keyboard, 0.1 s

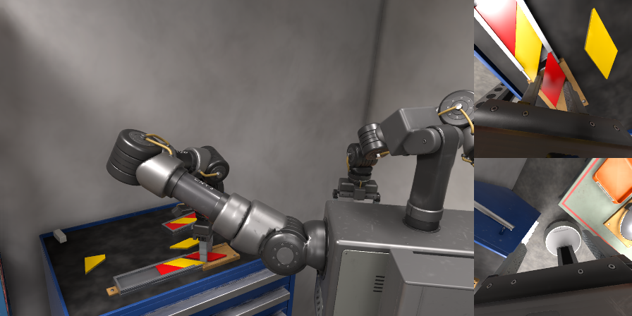R 391 602 1131, 0 100 0, 99 0 -11, 110. L -67 669 1003, 0 100 1, 21 -1 98, 44. Base. Camera 1657, 1 35 94, 100 -3 0

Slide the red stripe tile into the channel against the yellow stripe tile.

L> a3 r6 q1
